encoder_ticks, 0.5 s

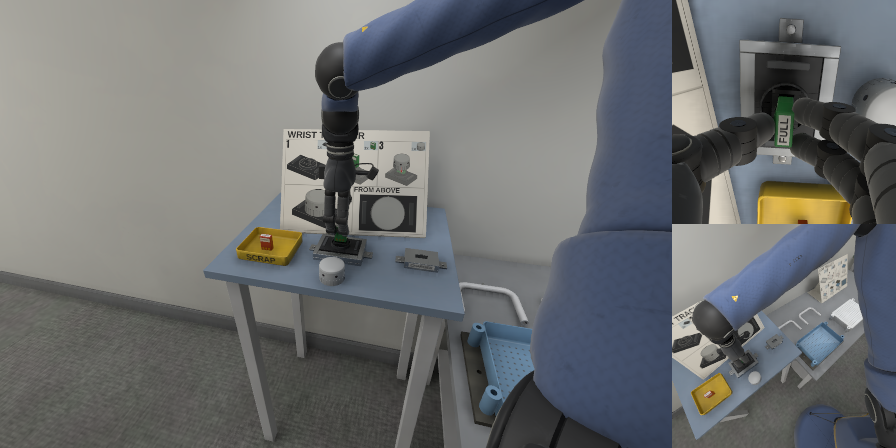R joints -20 136 19 118 -61 32 13, 627 -447 962, 0 -1 -100, -64 77 -1, 12, tips 0 -19 176, 15 15 178, -15 16 178. Torso joints 488. Head -37 30. Camera 127 -61 1329, 69 -52 -50, -60 -80 0
1817,3594,2264,3394,1356,2409,2199,12,0,-19,176,15,15,178,-15,16,178,488,1630,2385

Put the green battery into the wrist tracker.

1809,3590,2263,3401,1363,2393,2205,0,0,-8,173,15,7,174,-15,7,174,488,1630,2385
